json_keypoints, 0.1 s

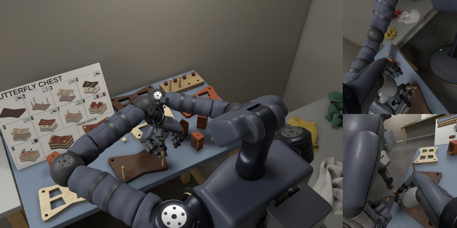R 421 26 77, -80 -4 -60, -1 100 -5, 1, tips 16 33 125, 16 53 126, 7 44 66, -10 42 59, -22 40 54. L 407 -3 126, 3 12 -99, 26 96 12, 31, tips 16 -24 124, 21 -70 125, 4 -70 125, -12 -71 122, -27 -72 109. Base. Camera -297 500 1147, 57 -42 -71, -58 -81 1
{"right": {"points": [516.5, 30.1, 149.0, 420.8, 15.3, 77.4, 420.7, 35.9, 76.3], "thumb": [15.6, 32.7, 125.0], "index": [16.4, 52.6, 125.8], "middle": [6.6, 44.0, 66.3], "ring": [-10.0, 41.5, 59.3], "little": [-21.6, 40.2, 53.6]}, "left": {"points": [403.6, -16.7, 245.6, 413.6, 21.8, 129.5, 400.5, -27.5, 123.4], "thumb": [15.5, -23.6, 124.4], "index": [20.9, -69.8, 125.3], "middle": [4.1, -70.2, 124.8], "ring": [-12.4, -70.9, 121.7], "little": [-27.3, -72.4, 109.3]}, "base": [0.0, 0.0, 0.000]}

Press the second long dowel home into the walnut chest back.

{"right": {"points": [516.1, 29.6, 147.1, 420.4, 15.1, 75.3, 420.3, 35.2, 74.2], "thumb": [16.9, 43.3, 122.1], "index": [17.3, 47.3, 124.1], "middle": [6.5, 44.0, 66.3], "ring": [-10.4, 41.0, 59.9], "little": [-21.0, 40.2, 53.8]}, "left": {"points": [404.5, -16.6, 241.0, 414.8, 21.9, 124.9, 401.7, -27.4, 118.8], "thumb": [15.3, -23.6, 123.7], "index": [20.9, -69.8, 125.2], "middle": [4.1, -70.4, 124.9], "ring": [-12.5, -71.2, 121.7], "little": [-27.3, -72.3, 109.2]}, "base": [0.0, 0.0, -0.001]}
